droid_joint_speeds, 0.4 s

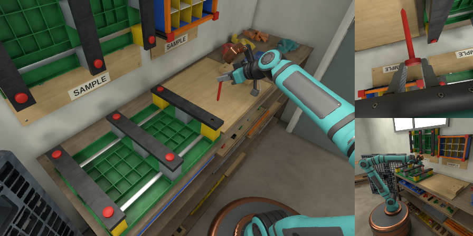R joints 30 -25 119 42 45 -55, 534 -152 272, 81 8 -58, -10 100 0, 30. Camera 88 510 788, 53 -48 -70, -67 -74 1

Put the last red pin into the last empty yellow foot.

[-0.41, -0.29, 0.19, -0.40, -0.16, 0.57, 0.81]
